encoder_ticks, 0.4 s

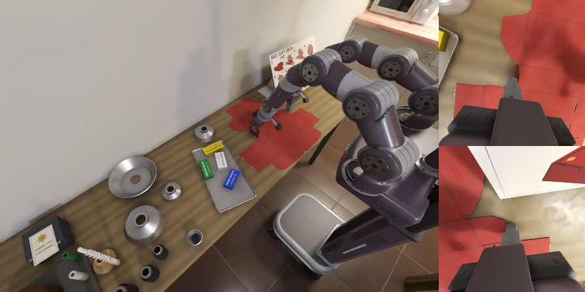R joints 1 70 9 69 0 32 0, 547 -197 12, 0 0 -100, -1 -100 0, 0. L joints -8 47 25 84 -4 5 11, 545 121 72, 31 -4 -95, -1 -100 4, 0. Torso joints 776. Base. Camera 127 723 844, 46 -40 -79, -66 -75 -1
2058,2848,2151,2829,2045,2410,2046,0,1956,2588,2336,3004,2006,2101,2177,0,776,0,0,2048

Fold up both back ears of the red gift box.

2058,2848,2151,2829,2049,2408,2043,0,1899,2779,2238,2806,2022,2358,2218,0,776,0,0,2048
